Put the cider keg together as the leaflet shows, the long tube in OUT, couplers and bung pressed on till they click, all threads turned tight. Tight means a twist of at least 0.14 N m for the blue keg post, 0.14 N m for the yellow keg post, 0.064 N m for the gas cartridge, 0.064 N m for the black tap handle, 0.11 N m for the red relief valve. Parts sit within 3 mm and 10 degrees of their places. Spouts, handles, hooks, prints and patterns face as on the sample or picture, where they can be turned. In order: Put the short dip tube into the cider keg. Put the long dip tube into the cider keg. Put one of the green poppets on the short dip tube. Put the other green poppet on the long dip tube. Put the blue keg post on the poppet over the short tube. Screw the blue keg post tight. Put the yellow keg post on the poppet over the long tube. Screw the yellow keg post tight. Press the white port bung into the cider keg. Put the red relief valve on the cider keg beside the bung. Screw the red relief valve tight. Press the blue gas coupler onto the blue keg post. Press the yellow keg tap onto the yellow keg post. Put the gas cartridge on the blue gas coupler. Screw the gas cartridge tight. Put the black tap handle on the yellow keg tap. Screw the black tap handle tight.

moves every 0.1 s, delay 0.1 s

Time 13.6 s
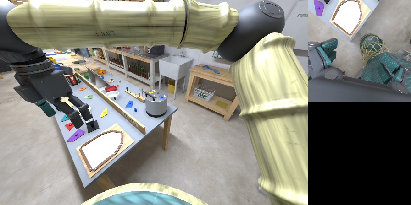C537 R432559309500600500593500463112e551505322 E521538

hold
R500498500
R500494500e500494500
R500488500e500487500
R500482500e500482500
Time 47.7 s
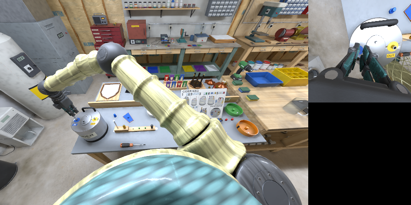C548 R352651363501600500594499466012e461545347 E480548

hold
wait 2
R500500500
R499500500
hold
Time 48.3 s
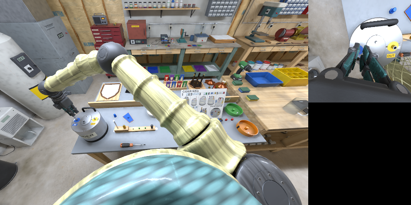C547 R352651363500600500594500466012e461545347 E480548

R500501500
hold
hold
R500500500
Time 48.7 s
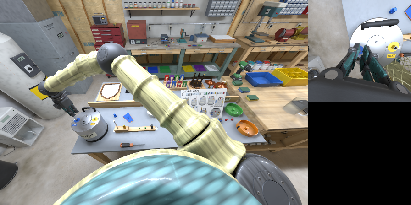C547 R352652363500600500594500466012e461545347 E480548

R500503499
R500505498
R500505498
R500505498
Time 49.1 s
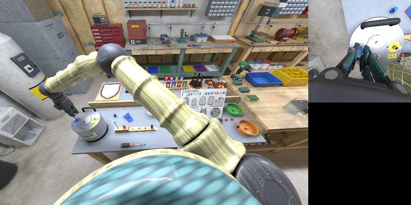C547 R352653363500600500594500466012e460545347 E480548

R500505499
R500505500
R500505500
hold
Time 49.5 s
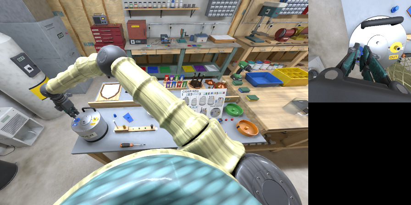C547 R352655363500600500594500466012e460547347 E480548

hold
hold
hold
hold
R500507500
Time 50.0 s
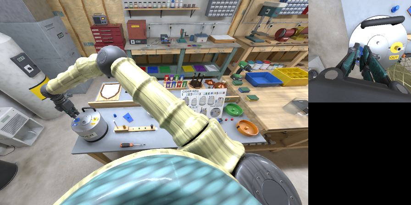C547 R351656362500600500594500466012e460547347 E480548

R501515500e501515505
R500517500e503519507
R500513501e502516506
R500507500e501507502
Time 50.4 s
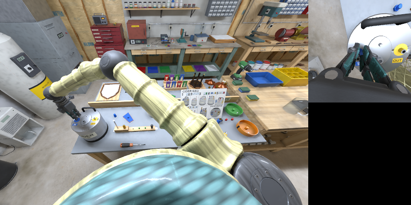C548 R352661362500600500594500466012e460552348 E480548

Re501503501
hold
hold
R500500500500500500515
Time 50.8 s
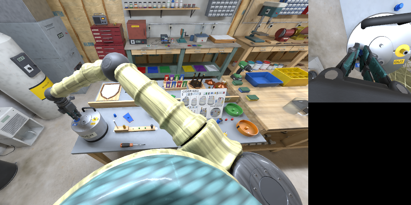C547 R352663362500600500594500466012e460554349 E480548

hold
hold
hold
hold
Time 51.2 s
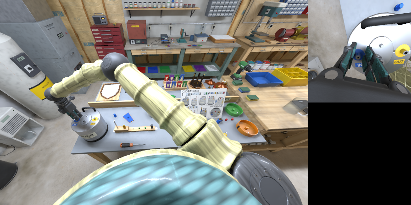C547 R352663363500600500594500466027e460554349 E480548

hold
hold
R501486500500499500500
R505473500500498500507
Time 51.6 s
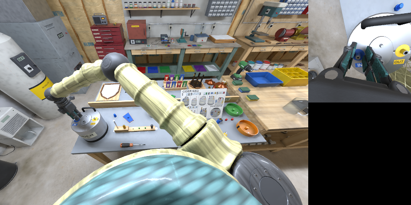C547 R352662362500600500594500466027e460554349 E480548

R519468500500498500500
R534471500500497500500e532465517
R545479502500497500500e540466521
R551490503500497500500e543470521
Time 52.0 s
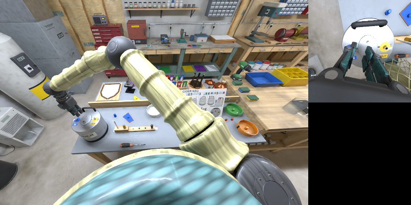C547 R362649363500600501595500470027e468542353 E480548

R553499502499497500500e540476519
R552506501499496499500e539482517
R552511501499496499500e536487516
R552515502500497499500e535490515
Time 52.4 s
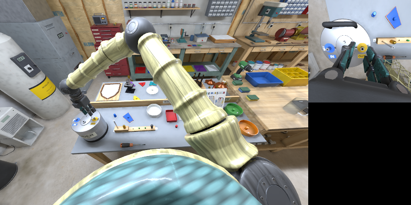C547 R384649363499600500597501475034e486530361 E480548

R551517502500497499500e533492513
R549519501499497499500e530495512
R545517501499497500500e528496510
R541516501500497500500e526497509
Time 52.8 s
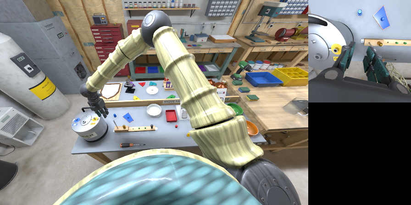C547 R409658364499600500598501480034e504525368 E480548

R534513501500498499500
R524509501500499499500
R511505500
R503502499
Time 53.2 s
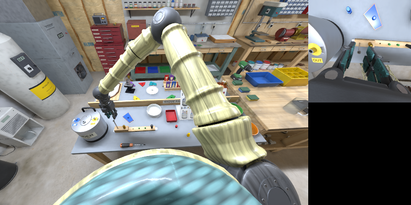C548 R420662364499600500598501482034e510524369 E480548

hold
hold
R500511501
R499523501e493516504
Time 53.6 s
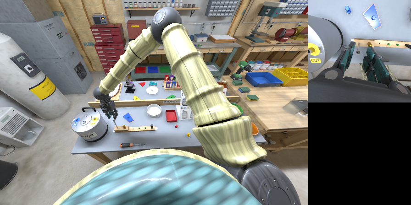C547 R420664365500600500598500482034e509525370 E480548

R499525500e493518505
R499519500500499500476
R500511500
R501505499500500500500
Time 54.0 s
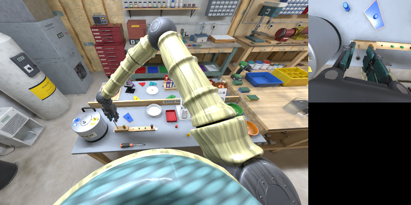C548 R420673364500600500599500483026e507531371 E480548

hold
R500501500
hold
R500501500500500500497
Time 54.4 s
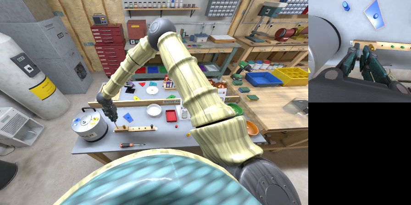C547 R420673365500600500599500483012e506532371 E480548

hold
hold
R500489500
R500475500
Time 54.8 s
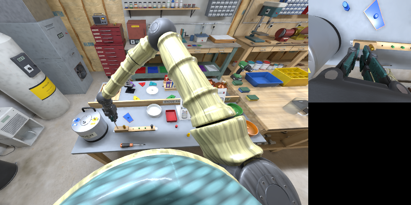C548 R420672364500600500599500483012e507530371 E480548

R500461499e514477495
R499453498e517476495
R493451500e513476493
R487452500e507478492
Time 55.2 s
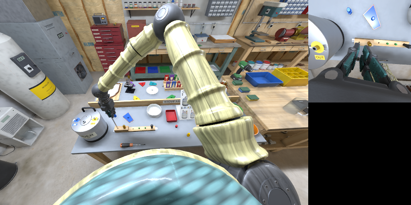C547 R419655365500600500599500483012e512522369 E480548

R481455499e502482492
R477456500e498485491
R476457499e495487491
R475457500e493488491
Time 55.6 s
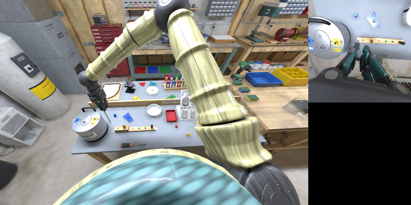C547 R411635365500600500599500483012e513513365 E480548

R472460500e489490490
R469465499e483494490
R464479499e475502492
R461494499e469510493
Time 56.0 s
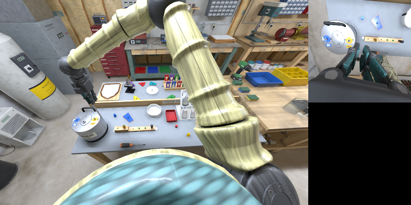C547 R396618365500600500599500483012e505510360 E480548

R467504500e471513495
R476505500e480510496
R489503500e489506498
hold
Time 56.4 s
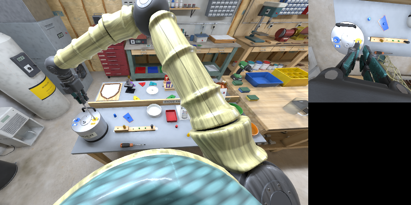C548 R385619364500600499599500483012e497514358 E480548

hold
R500500500
hold
R500502500
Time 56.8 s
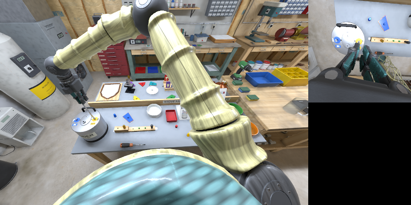C547 R385619364500600500599500483012e496514358 E480548

R500504501
R500506501
R500506501
R500505500
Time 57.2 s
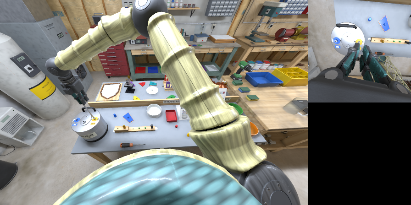C548 R385621365500600500599500483012e495515358 E480548

R500505499
R500505499
R500504500
hold
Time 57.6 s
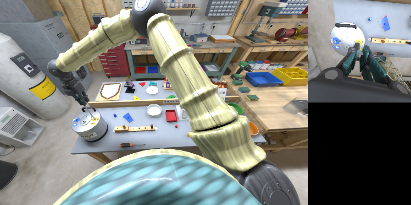C547 R385623365500600500599500483012e495516359 E480548

hold
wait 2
R500510500
R500522500e495512504
R500530500e494516506
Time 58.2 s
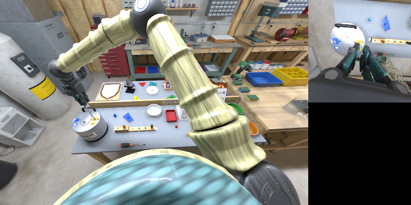C547 R385625365500600500599500483012e494517359 E480548

R499531500e493516505
R500532499e492517504
R501532499e492517503
R500533500e492517503
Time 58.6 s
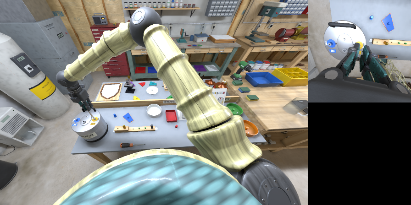C547 R385639365500600500599500483012e491524361 E480548

R500532500e492517503
R500532500e492518503
R500531500e493518503
R500526499e493515502
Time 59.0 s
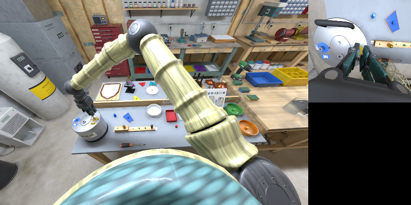C548 R385654365500600500599500483012e487532362 E480548

R500519500e495511501
R500510500
hold
hold
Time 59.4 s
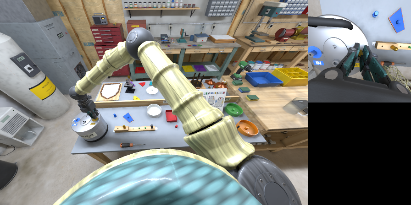C547 R385663365500600500599500483012e485537363 E480548

hold
hold
R500500499500500500515
hold
hold
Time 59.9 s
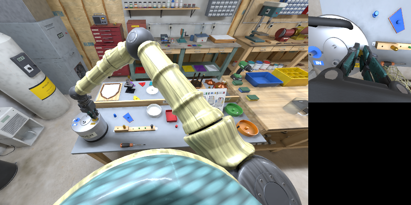C547 R385663365500600500599500483017e485537363 E480548

hold
hold
hold
hold
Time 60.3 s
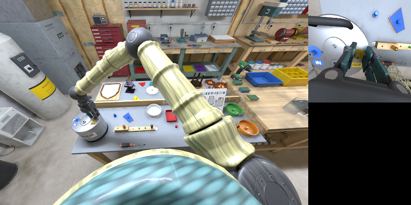C547 R385663365500600500599500483027e485537363 E480548

hold
hold
hold
R501487500500497500500
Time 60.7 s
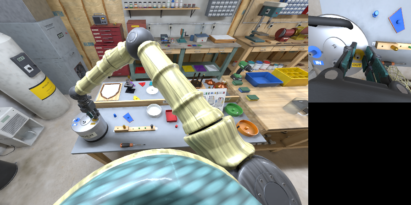C547 R385663365500600500599500483027e485537363 E480548

R505476500500493500505
R518479500500489500500e521485506
R534491500500486500500e530489512
R543503501500484500500e534492514
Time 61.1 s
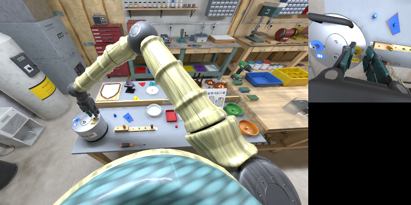C547 R391655365500600500600500496032e494531366 E480548

R546513501500484500500e533497514
R545520499500485499500e531503514
R543522499500485499500
R543524500500485499500
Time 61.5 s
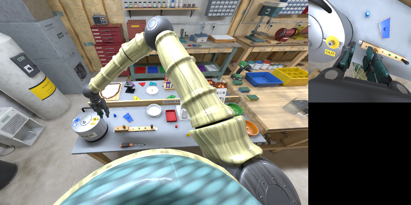C547 R408660365499600500599500517032e505530370 E480548

R543526500500485500500e527507511
R543526500500485500500e528510512
R543526500500484499500e525509510
R542525500500484499500e524509509
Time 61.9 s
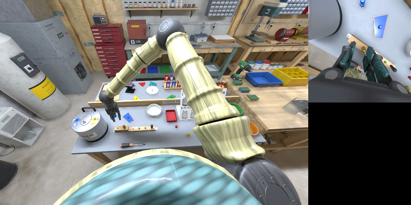C547 R427671365499600500592500539032e517533375 E480548

R541526499500485500500e524510508
R541527500500485500500e522510507
R540527500500485499500e520512507
R537526500500486499500e517512506
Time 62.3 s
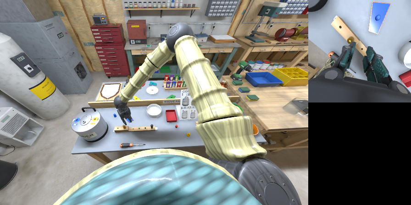C547 R446683365499600500580500560032e527537379 E480548

R533525500500487500500e515512505
R526521499500490500500e512510504
R518515500500493499500e507508503
R509508500
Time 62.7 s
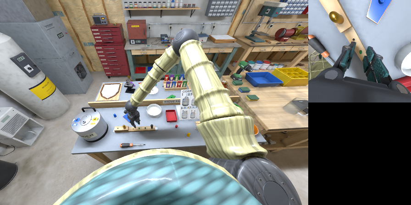C547 R461695364500600500566500576032e535543381 E480548

R502502500500499500500
hold
hold
R499508500
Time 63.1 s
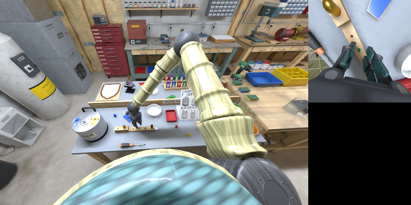C547 R463696364500600500564500577032e536544381 E480548

R499517501
R499522502
R499521501e494518503
R499517500e495515502
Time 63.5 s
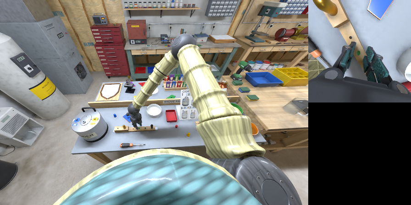C548 R463704365500600500564500577032e533550382 E480548

R500513500501500500478e495511501
R500508500
R500504500500500500500
hold
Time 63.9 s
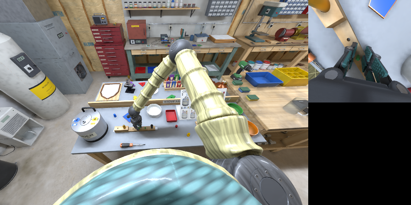C548 R462708365500600500564500577014e531553383 E480548

R500501499500500500497
hold
hold
hold
